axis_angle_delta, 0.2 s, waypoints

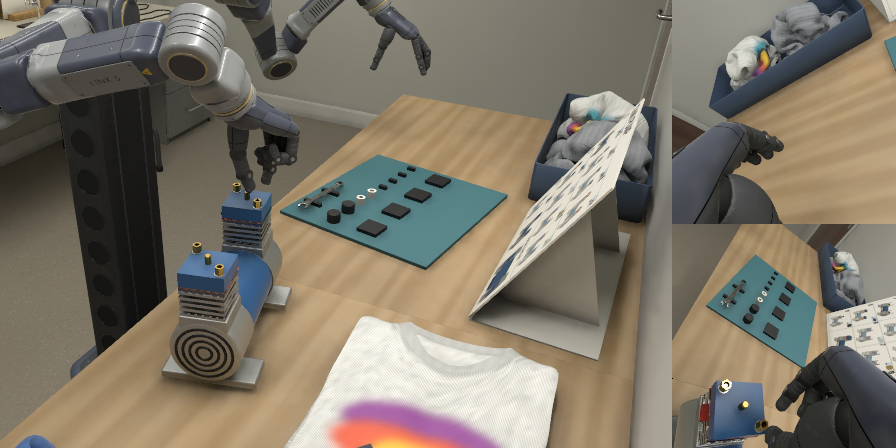R 433 -328 1019, 0 0 -100, 27 96 0, 6, tips 15 31 124, 16 62 125, 6 43 74, -10 40 66, -21 39 59. L 374 447 975, 0 0 -100, -97 -26 0, 96, tips 15 12 123, 21 -106 124, 4 -106 125, -13 -107 122, -28 -104 102. Base. Camera 857 -1070 1425, -33 81 -49, 91 40 5

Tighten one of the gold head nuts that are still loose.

right position: 0.0 -0.1 -1.2; rotation: 0.00 0.02 -1.00 3.5; thumb: 0.0 0.0 0.0; index: 0.0 0.0 0.0; middle: 0.0 0.0 -0.1; ring: 0.0 0.0 0.0; little: 0.0 0.0 0.0
left position: 0.0 0.0 0.0
base: 0.0 0.0 0.0
